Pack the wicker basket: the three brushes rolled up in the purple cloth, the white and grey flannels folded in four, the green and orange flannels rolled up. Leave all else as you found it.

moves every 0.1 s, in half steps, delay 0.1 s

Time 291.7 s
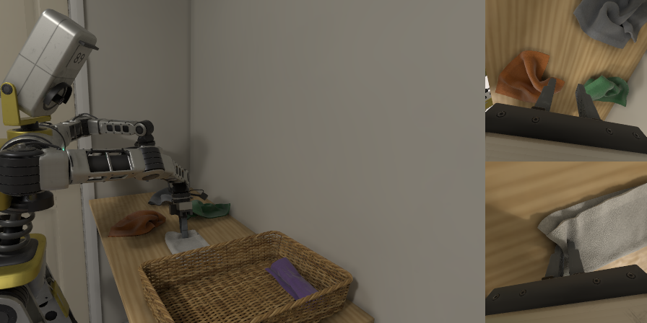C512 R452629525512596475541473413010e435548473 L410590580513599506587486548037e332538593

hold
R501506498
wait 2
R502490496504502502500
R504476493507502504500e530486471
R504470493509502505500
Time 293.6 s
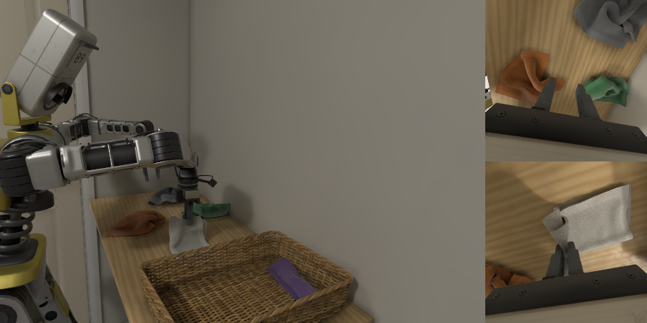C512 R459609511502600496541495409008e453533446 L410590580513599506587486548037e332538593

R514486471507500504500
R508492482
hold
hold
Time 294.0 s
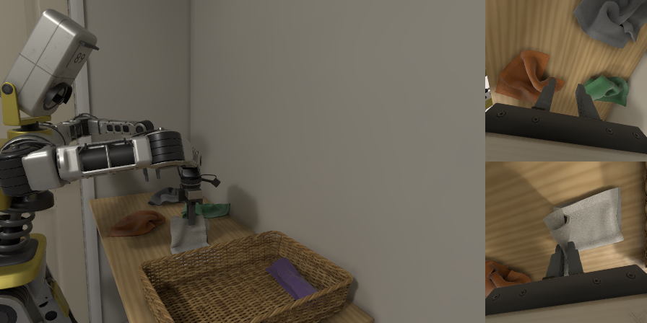C512 R461607506500600500541500409008e456531437 L410590580513599506587486548037e332538593

hold
R509482484502500501500
R515464469
R519454462502498501500
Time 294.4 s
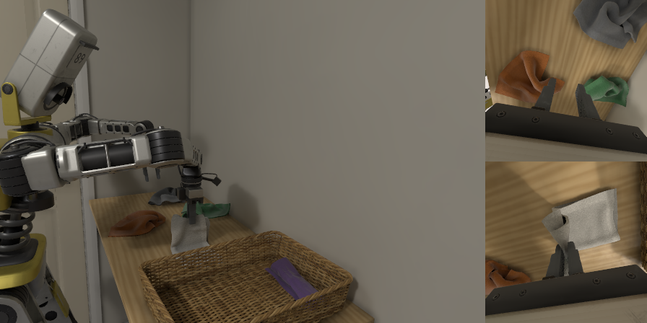C512 R462604504500600500541500409008e456530436 L410590580513599506587486548037e332538593

R519456462
R518456464500498500500
R516456463500498500500
R515456469
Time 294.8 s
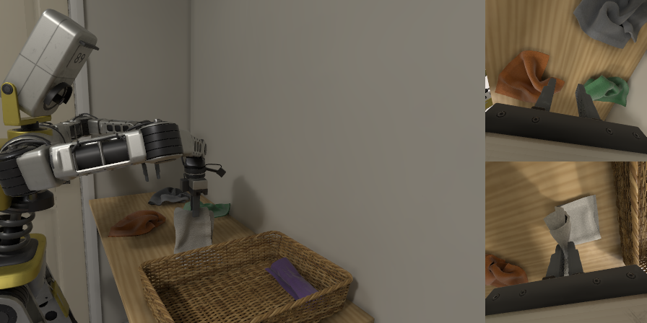C512 R466595496500600501543501410008e457525427 L410590580513599506587486548037e332538593

R514456475
R512456479500498500500
R513454477
R514454475
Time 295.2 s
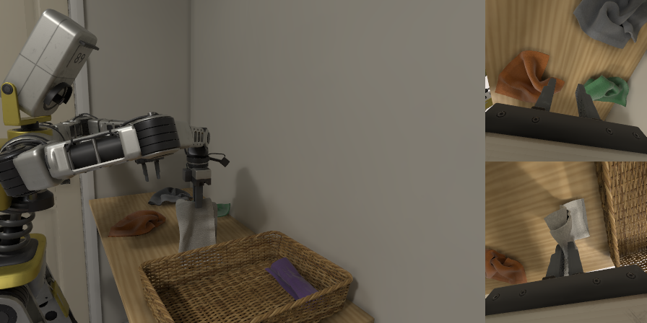C512 R469585490500600501544501410008e456521420 L410590580513599506587486548037e332538593

R513454477
R512456479500498500500
R513454480
R513448484
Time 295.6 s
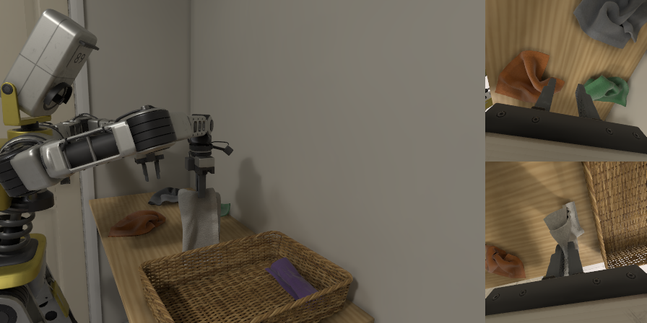C512 R472575485500600501545500410008e455518415 L410590580513599506587486548037e332538593

R514442492499498502500e489474499
R516440495
R515440497500498500500
R515440494
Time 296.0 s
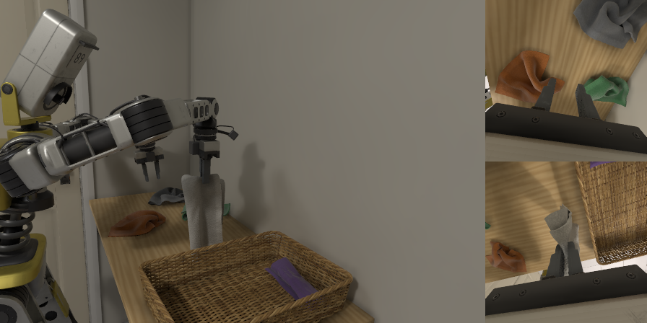C512 R475562483500600500545500411008e453513415 L410590580513599506587486548037e332538593

R516442493
R522452489500498500500
R527464485
R531470481500498500500
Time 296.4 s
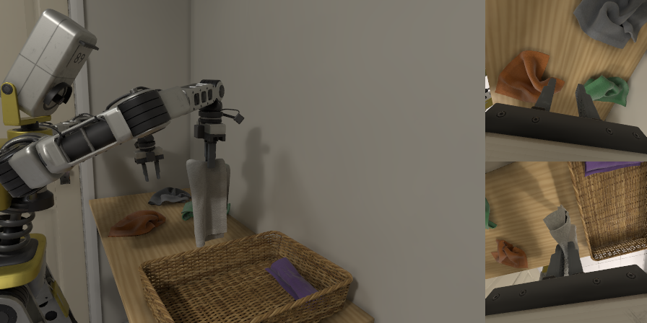C512 R479551481500600500546500411008e451509416 L410590580513599506587486548037e332538593

R531470481
R531470481500498500500
R531472481
R535486474500498500500
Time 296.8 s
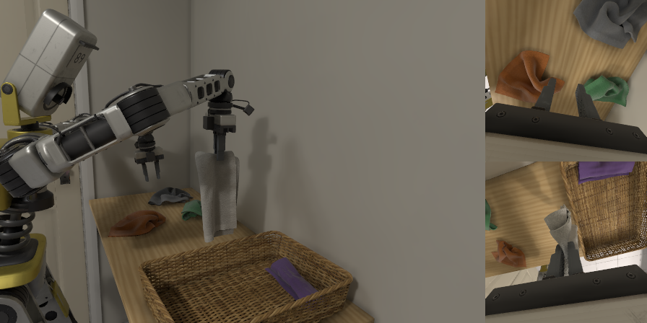C512 R486544477500600500547500412008e451508417 L410590580513599506587486548037e332538593

R540498465
R543506460500498500500
R544506462
R544504462501498498500
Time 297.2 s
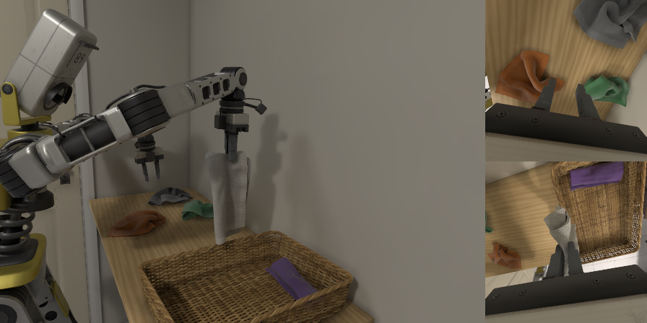C512 R495543470499600500548501413008e451509416 L410590580513599506587486548037e332538593

R540506465
R531524473
R520542484
R516552488
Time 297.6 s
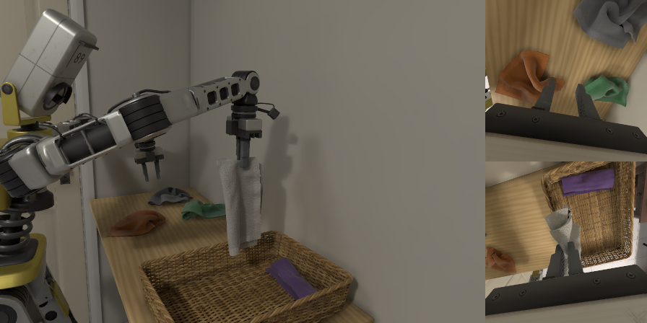C512 R502547463500600501549501413008e452511415 L410590580513599506587486548037e332538593

R513550489
R508548493
R503546499
R499546502
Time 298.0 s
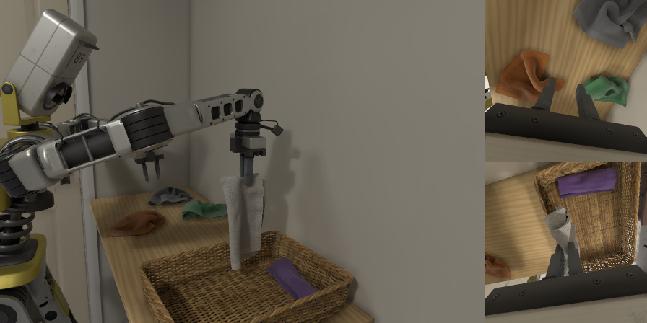C512 R505558461500600501549500413008e454516411 L410590580513599506587486548037e332538593

R498542499e503510490
R500526500
hold
hold
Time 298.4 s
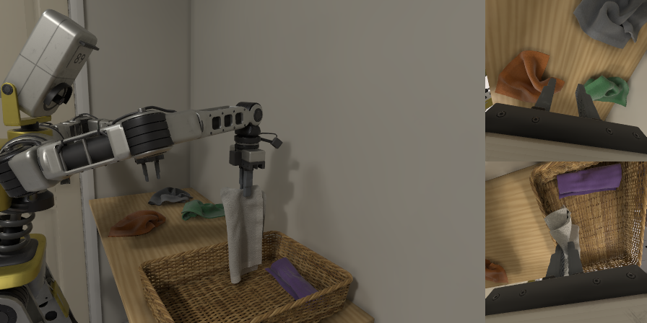C512 R505565461500600501549500413008e455519409 L410590580513599506587486548037e332538593

R500498500500498500500
hold
R500500500
hold
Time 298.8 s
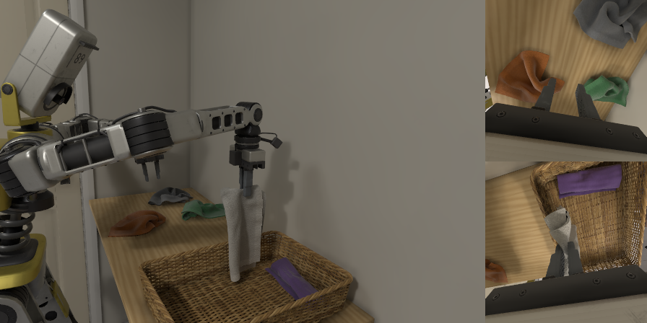C512 R505565461500600501549500413008e455519409 L410590580513599506587486548037e332538593

hold
hold
hold
hold
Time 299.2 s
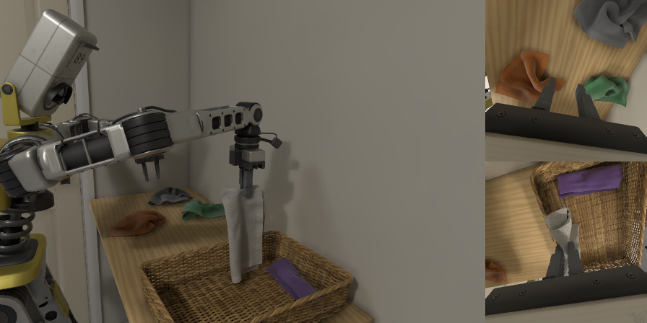C512 R505565461500600501549500413008e455519409 L410590580513599506587486548037e332538593

hold
hold
hold
hold
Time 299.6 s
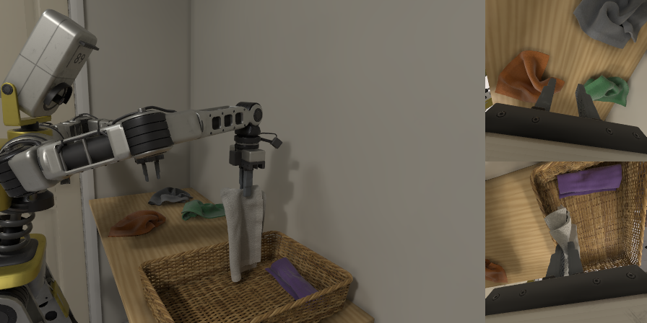C512 R505565461500600501549500413008e455519409 L410590580513599506587486548037e332538593

hold
hold
hold
hold
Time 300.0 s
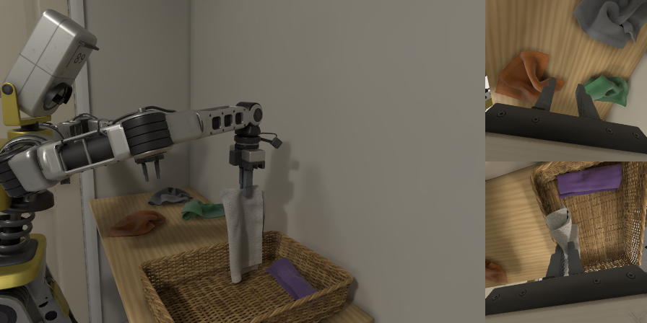C512 R505565461500600501549500413008e455519409 L410590580513599506587486548037e332538593

hold
hold
hold
hold
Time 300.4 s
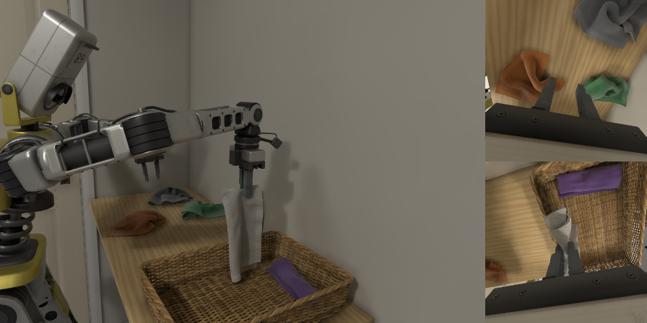C512 R505565461500600501549500413008e455519409 L410590580513599506587486548037e332538593

hold
hold
hold
hold
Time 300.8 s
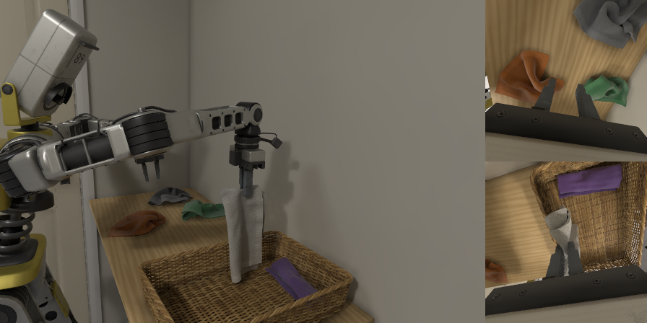C512 R505565461500600501549500413008e455519409 L410590580513599506587486548037e332538593

hold
hold
hold
R484508505
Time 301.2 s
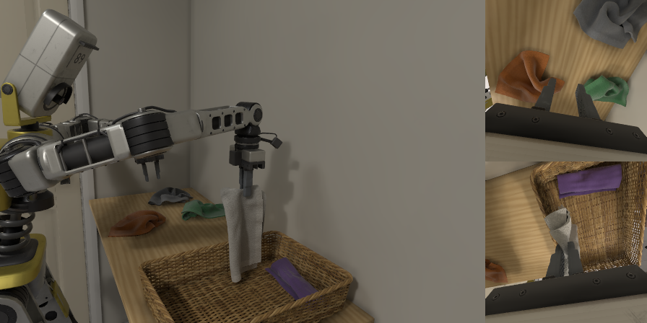C512 R505565461500600501549500413008e455519409 L410590580513599506587486548037e332538593

R469516510499500502500
R465518510
R469518510
R484518505
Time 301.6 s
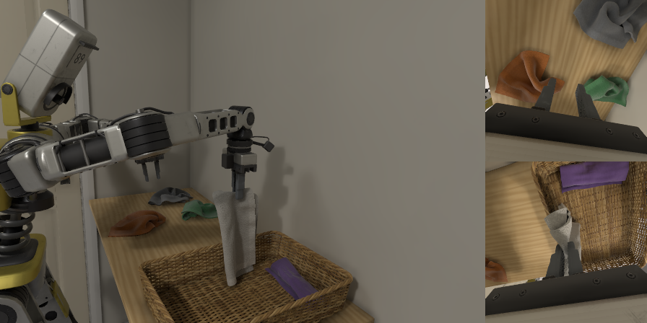C512 R499569463500600500549500413008e454519407 L410590580513599506587486548037e332538593

R497520496
R507522492
R510522490
R515520485
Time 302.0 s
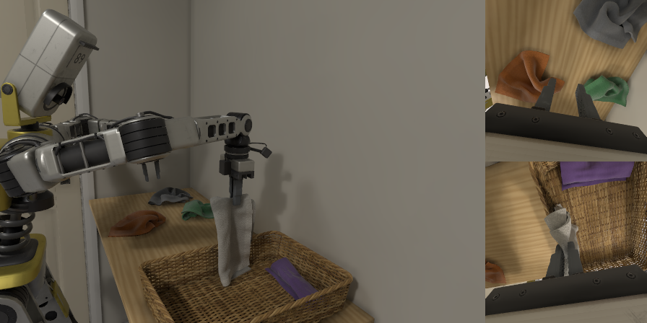C512 R498573463500600500549500413008e455521405 L410590580513599506587486548037e332538593

R518520480
R521520478
R521520478
R521520479
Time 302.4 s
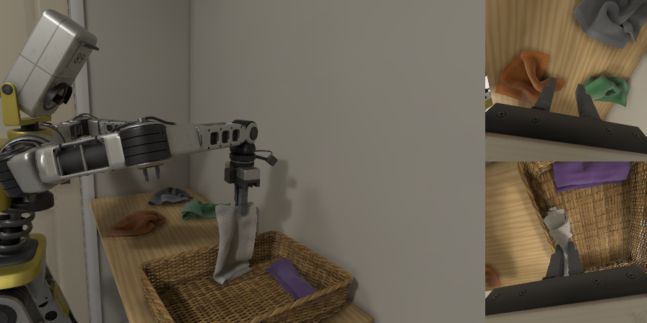C512 R502577458499600500549500413008e455523404 L410590580513599506587486548037e332538593

R521520479
R521522475502498501500
R520526472504498502500
R522526473505500503500
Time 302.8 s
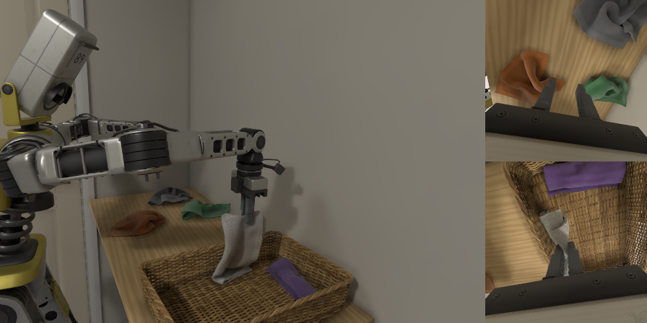C512 R507582453499600501550501413008e456526403 L410590580513599506587486548037e332538593

R522526473505500503500
R520526472505500503500
R520528472505500503500
R520528472506500501500
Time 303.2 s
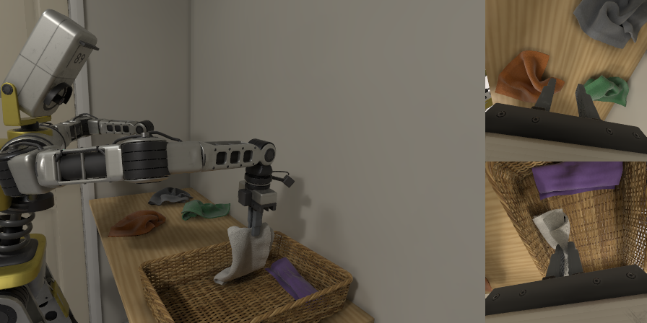C512 R511588447496600504550506413008e456530401 L410590580513599506587486548037e332538593

R520528472506500501500
R520526472505500503500
R519526474
R516524475504500502500
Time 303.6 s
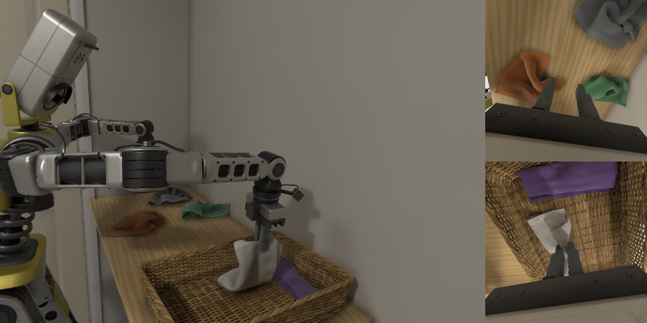C512 R516594441495600508549510413008e456534400 L410590580513599506587486548037e332538593

R514524474
R515524472504500502500
R516526475504500502500
R516526475504500502500
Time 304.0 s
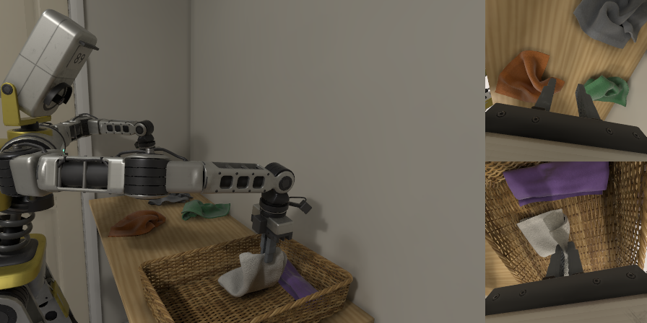C512 R519600435493599511549512414008e457538401 L410590580513599506587486548037e332538593

R514526474
R514524475
R513520480
R512520482
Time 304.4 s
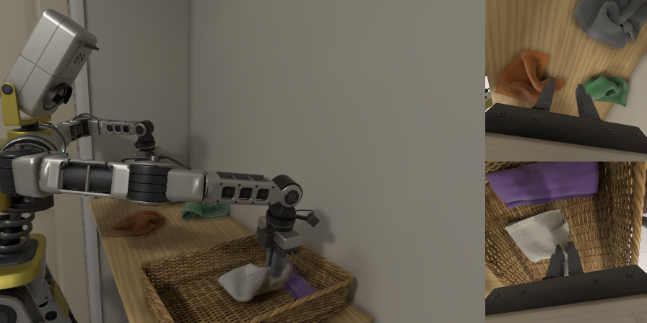C512 R523605430493599512549514414008e457542403 L410590580513599506587486548037e332538593

R511520481
R511520481
R511518481
R506512489
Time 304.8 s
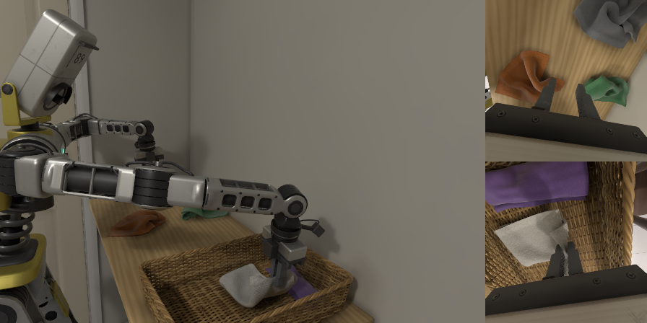C512 R525609425493599512549514414008e458545407 L410590580513599506587486548037e332538593

R502504496
hold
R500500500502500501500
hold
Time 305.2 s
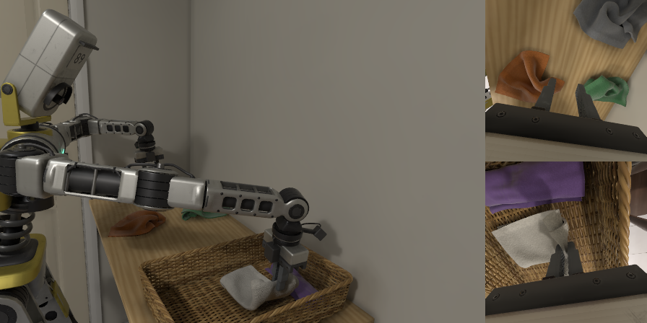C512 R526610425493599512549513414008e458547410 L410590580513599506587486548037e332538593

hold
R493494512496498498500
R486488525495498497500
R482486529496498495500
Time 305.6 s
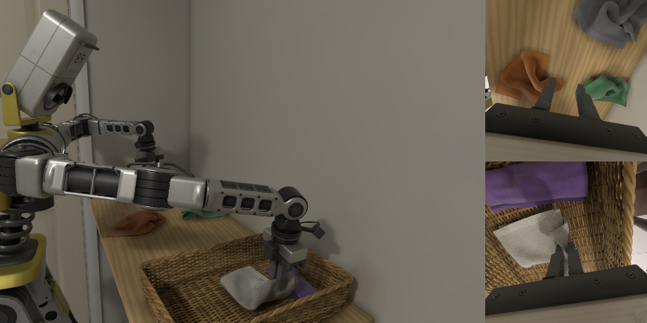C512 R525610426493599510550512414008e458546409 L410590580513599506587486548037e332538593

R481486531496496495500
R481486531493496496500
R482488529493496496500
R482496529495496497500e497484494
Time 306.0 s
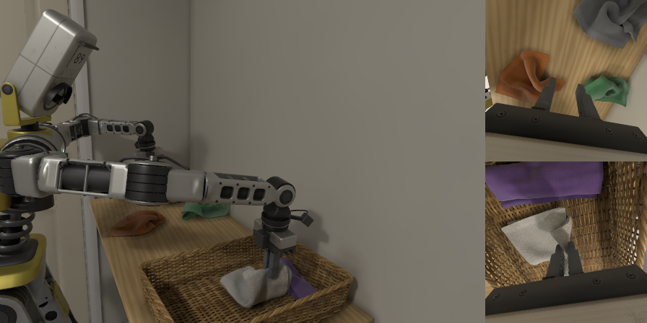C512 R521607433497600505552506415008e457541402 L410590580513599506587486548037e332538593

R482504529496496498500e498486499
R481508531496496498500
R478508531496494498500
R481506531496494498500
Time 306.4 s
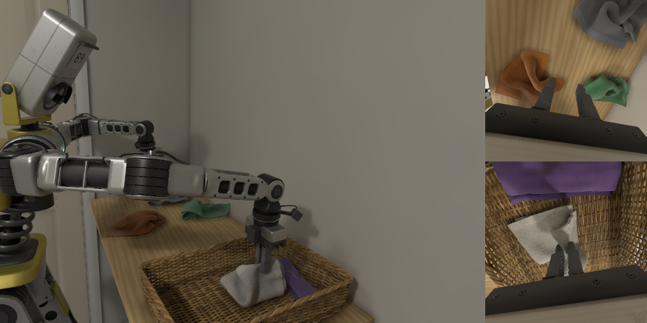C512 R516608439499600502554503416008e457539401 L410590580513599506587486548037e332538593

R482508529496496498500
R480514528496496498500
R482518524498496499500
R484520525500496500500
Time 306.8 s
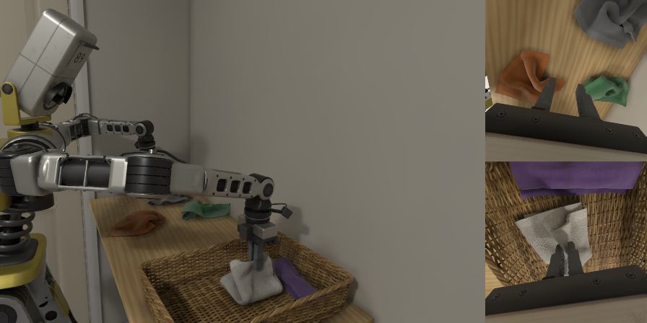C512 R512610446500600500557500418008e457538402 L410590580513599506587486548037e332538593

R484522525500496500500
R484520525500496500500
R486520522500496500500
R488520518500496500500
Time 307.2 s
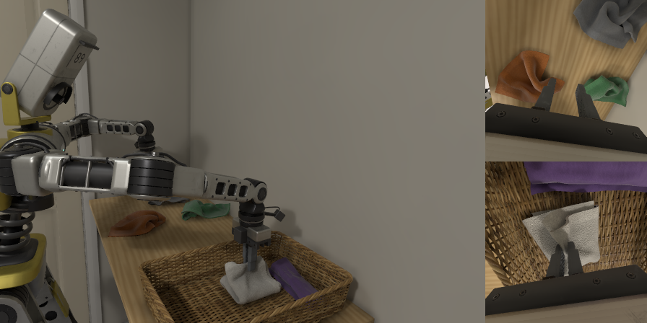C512 R509614451500600500559500419008e458540404 L410590580513599506587486548037e332538593

R491518513
R494516511500498500500
R495518509500496500500
R497520505
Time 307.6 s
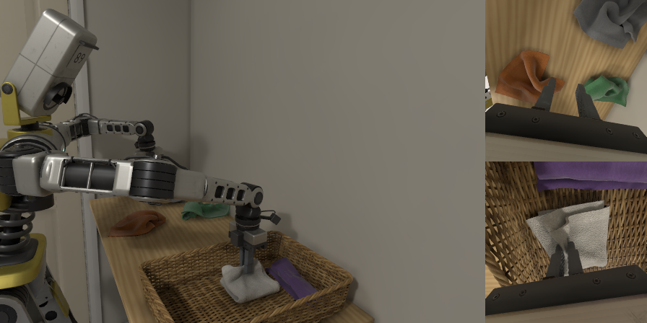C512 R507618454500600500561500421008e458542405 L410590580513599506587486548037e332538593

R500522500
R501514498
hold
hold
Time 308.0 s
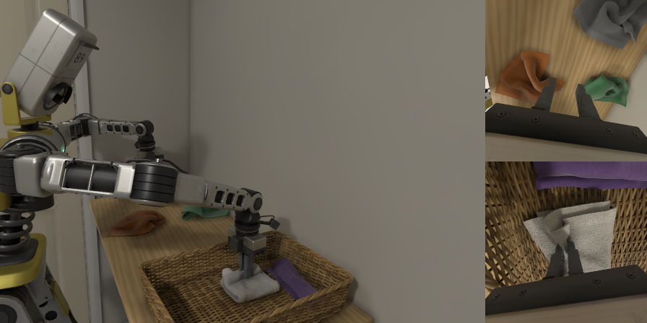C512 R507622454500600500561500421008e458544406 L410590580513599506587486548037e332538593

R500504500
R500506500
R500508500
R500508500500500500510
R499506502500500500506
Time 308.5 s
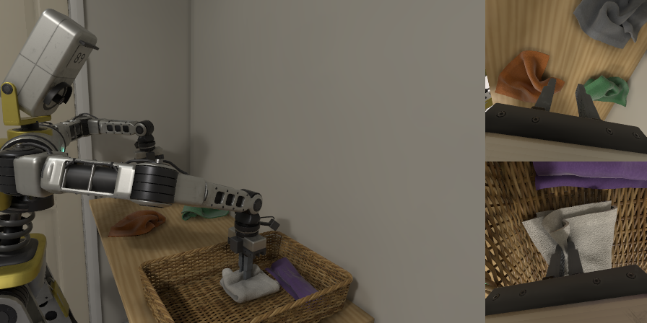C512 R507623454500600500561500421008e458544407 L410590580513599506587486548037e332538593

R498502504
R495500504500500500506
R494500506502500501512
R497500505
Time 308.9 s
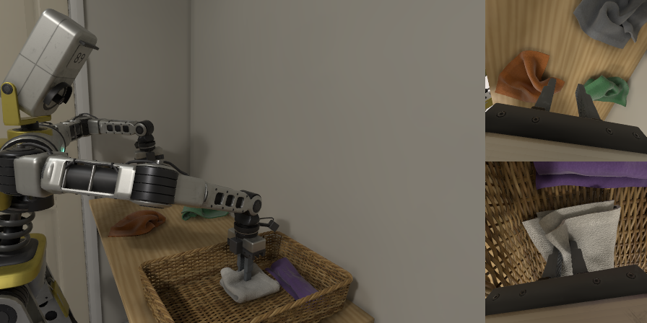C512 R506624455500600500561500421021e458544407 L410590580513599506587486548037e332538593

R497500505504500502507
R496500507
R495502504502500501506
R494502506504500502500
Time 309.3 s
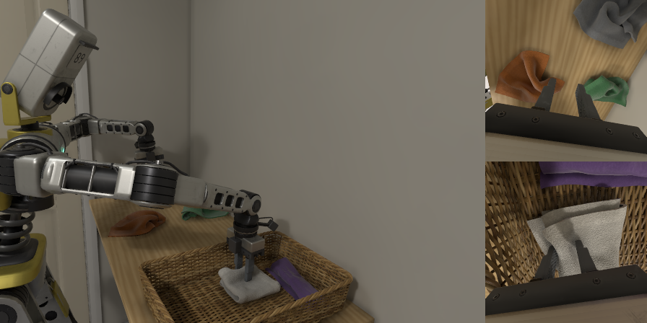C512 R505624456499600502561502421034e458545407 L410590580513599506587486548037e332538593

R497500505504502502506
R497500505
R497498505502500501500
R497488505
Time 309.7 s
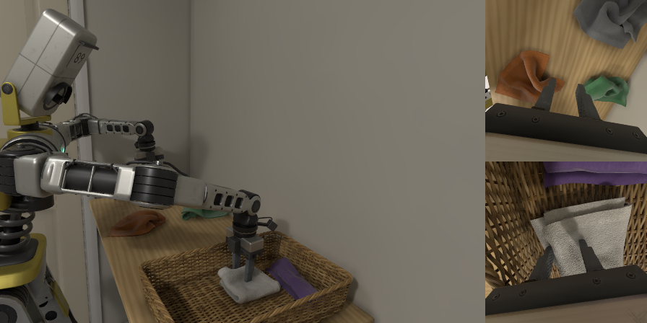C512 R504624457498600503561504420046e458545406 L410590580513599506587486548037e332538593

R499476502
R500470500
R498468499
R500468500
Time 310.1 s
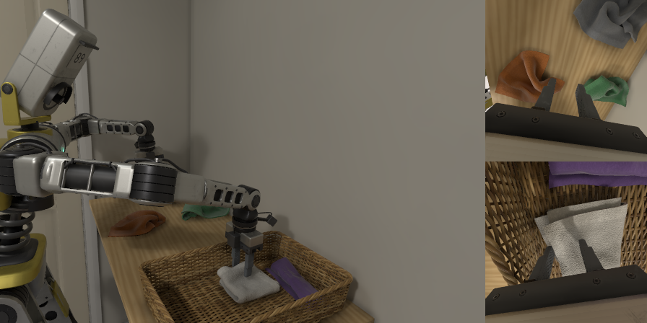C512 R504619458497600504561505421046e458543405 L410590580513599506587486548037e332538593

R500472500
R500484500
hold
hold
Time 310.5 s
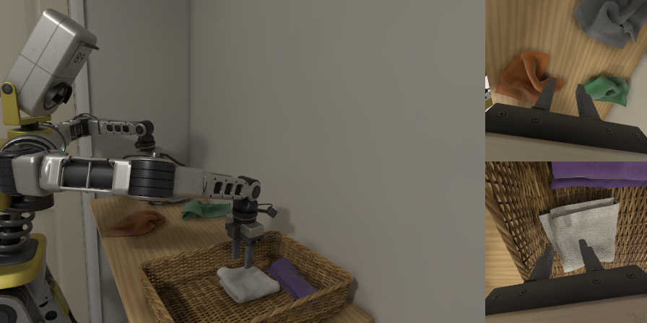C512 R504614458498600504561505421046e458540404 L410590580513599506587486548037e332538593

hold
hold
R496474500504490502500 L509504512504514502500
R490446501510482503500 L517506523508528502500
R490434501512480502500 L521506528508534502500
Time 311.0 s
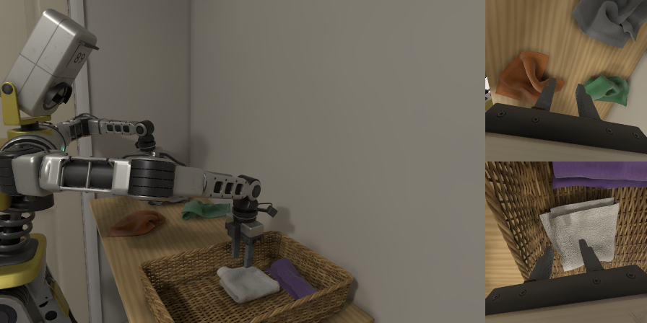C512 R504612457497600505563506423046e458540404 L410591581513599507588486544037e333538593

R490434501510478503500 L521506528507534504500
R492434502510478503500 L521508528507534504500
R491440504511478504500e493478487 L521508528508534502500
R484456507517476502500e495488484 L522508530508534502500
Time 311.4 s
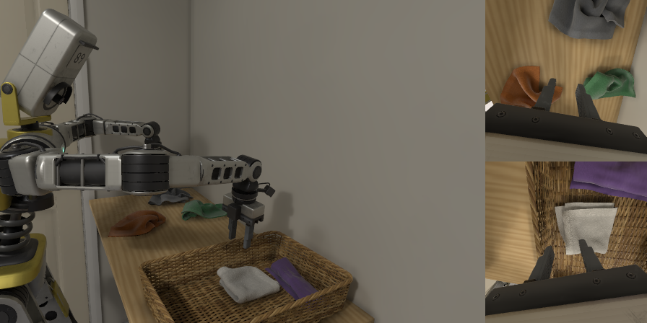C512 R502597458493599512574513435046e456535399 L415592587512599509597487520037e337538593

R480476512521474503500e494500478 L522510530507534504500
R478486515523472504500 L521512532507534504500
R478486515524472502500 L523512533507534504500
R478484515524472502500 L523510533509532505500
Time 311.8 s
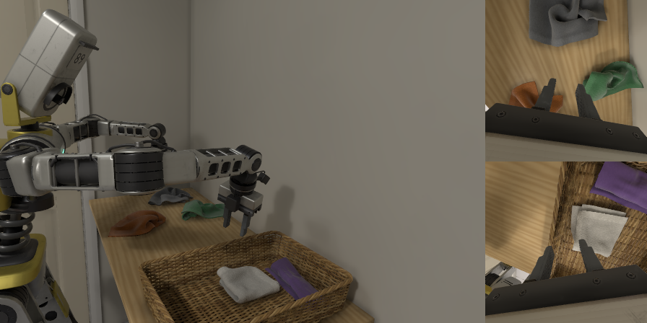C512 R498590460487596525585523453046e455534394 L420594594512599511599489493037e341539593

R479486513524472502500 L522510530510532503500
R479488513524472502500 L521512532508534502500
R478484515522472501500 L521512532507534504500
R478484515522472501500 L523510533507534504500e523496496
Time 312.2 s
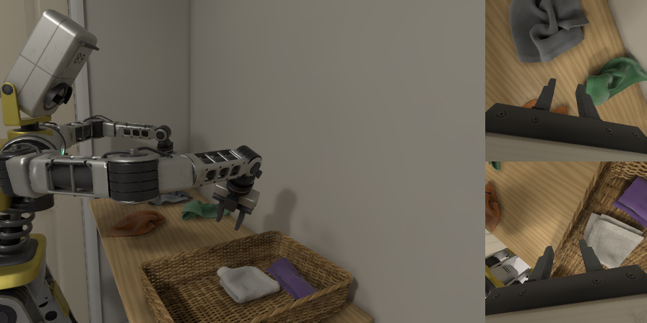C512 R493587463480590539592531477046e453537391 L425597601512598514594493468037e346539593

R479486513524472502500 L523510533507534504500
R477486513523472504500 L524510531507534504500
R476486514524472502494 L520512529509532505500
R474492518527474501500 L518514526507526504500
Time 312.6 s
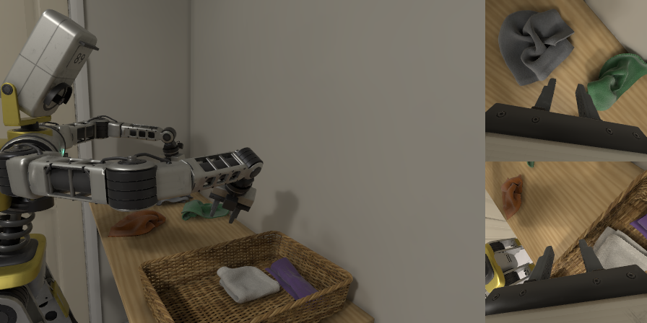C512 R488584466469582548594533503046e453539389 L429599608512598515583498445037e351539592

R472500519528478499500 L513516518505520503500
R469504519529480498500 L513516514505518503500
R470504518531480497500 L512516516506516506500
R472504519531480497500 L512516516506516506500
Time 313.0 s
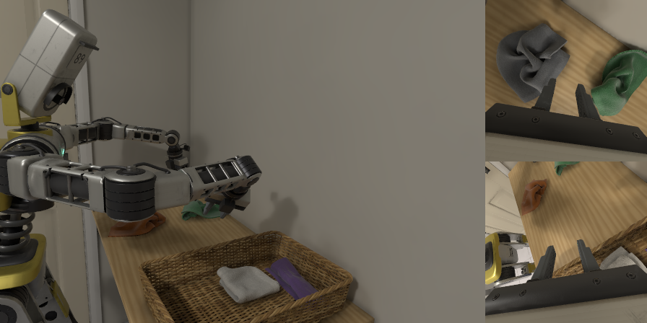C512 R482583470460571558592530527040e452544388 L433602613512598518572503431037e355541591

R469504519530480499500 L513518514504516505500
R469504519530480499500 L510518515504516505500
R470504518529480498500 L512516516505516503500
R470504518529478498500 L512516516505518503500
